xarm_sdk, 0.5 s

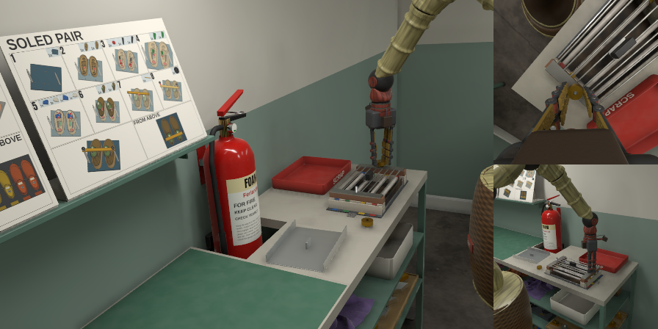R 430 -376 86, 1 -1 -100, 87 50 0, 31. Base. Camera 462 1263 645, 25 -91 -32, -97 -23 -9
arm.set_servo_cartesian([430.3, -376.3, 85.7, 179.7, 0.6, 119.7])
arm.set_gripper_position(201)
base.move(0.0, 0.0, 0.0)

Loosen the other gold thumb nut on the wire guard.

arm.set_servo_cartesian([429.7, -375.8, 86.4, 179.7, 0.5, 122.1])
arm.set_gripper_position(286)
base.move(0.2, 0.2, 0.0)
